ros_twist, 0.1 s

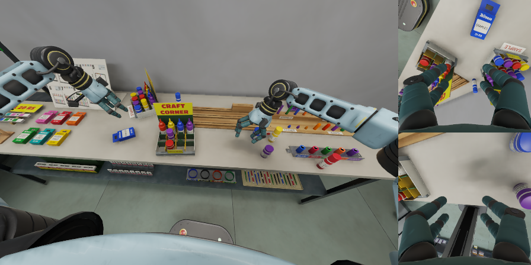R 511 -137 133, -17 31 -94, -6 -95 -30, 62, tips 18 -39 131, 19 39 131, -19 39 131, -19 -39 131. L 500 411 229, 26 -22 -94, 65 76 0, 62, tips 18 39 131, 19 -39 131, -19 -39 131, -19 38 131. Base. Camera 129 12 597, 62 9 -78, 15 -99 0

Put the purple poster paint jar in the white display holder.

right_twist: {linear: {x: -0.026, y: -0.147, z: -0.016}, angular: {x: -0.23, y: 0.50, z: -0.45}}
right_gripper: {position: 0.062}
right_thumb: {thumb_x: 0.000, thumb_y: 0.000, thumb_z: 0.000}
right_index: {index_x: 0.000, index_y: 0.000, index_z: 0.000}
right_middle: {middle_x: 0.000, middle_y: 0.000, middle_z: 0.000}
right_ring: {ring_x: 0.000, ring_y: 0.000, ring_z: 0.000}
left_twist: {linear: {x: 0.000, y: 0.000, z: 0.000}, angular: {x: 0.00, y: 0.00, z: 0.00}}
left_gripper: {position: 0.061}
left_thumb: {thumb_x: 0.000, thumb_y: 0.000, thumb_z: 0.000}
left_index: {index_x: 0.000, index_y: 0.000, index_z: 0.000}
left_middle: {middle_x: 0.000, middle_y: 0.000, middle_z: 0.000}
left_ring: {ring_x: 0.000, ring_y: 0.000, ring_z: 0.000}
cmd_vel: {linear: {x: 0.000, y: 0.000}, angular: {z: 0.00}}
